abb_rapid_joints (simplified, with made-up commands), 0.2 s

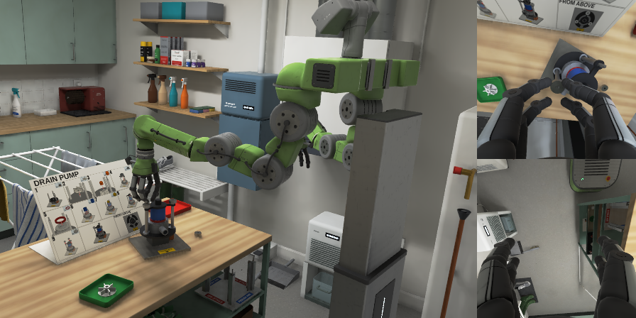R joints 27 -13 90 35 121 146 4, 465 -394 210, 0 0 -100, 0 100 0, 126, tips 18 -74 147, 18 74 147, -18 74 147, -18 -74 147. L joints 16 19 72 11 135 127 -140, 590 345 203, 0 0 -100, 19 -98 0, 15, tips 18 15 147, 18 -15 147, -18 -15 147, -18 15 146. Torso joints 844. Base. Camera -619 1205 759, 65 -72 -26, -73 -68 5
T_ROB_R: MoveAbsJ [27.2,-13.3,89.7,35.5,121.4,146.2,4.2], v10, fine, tool0;
T_ROB_R: g_MoveTo 126.1;
T_ROB_R: Set_thumb [18.4,-73.8,146.7];
T_ROB_R: Set_index [18.4,73.6,146.7];
T_ROB_R: Set_middle [-18.4,73.6,146.7];
T_ROB_R: Set_ring [-18.4,-73.6,146.7];
T_ROB_L: MoveAbsJ [16.2,19.1,71.7,10.9,134.8,127.1,-140.2], v10, fine, tool0;
T_ROB_L: g_MoveTo 14.5;
T_ROB_L: Set_thumb [17.9,15.3,146.8];
T_ROB_L: Set_index [18.4,-15.2,146.6];
T_ROB_L: Set_middle [-18.4,-15.1,146.5];
T_ROB_L: Set_ring [-18.4,15.3,146.4];
Set_torso [844.0];
Set_base [0.0,0.0,0.0];

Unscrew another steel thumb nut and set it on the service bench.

T_ROB_L: MoveAbsJ [16.0,18.1,70.7,12.0,135.6,125.8,-139.1], v30, fine, tool0;
T_ROB_L: Set_index [18.4,-15.4,146.7];
T_ROB_L: Set_middle [-18.4,-15.4,146.4];
T_ROB_L: Set_ring [-18.4,16.1,146.8];
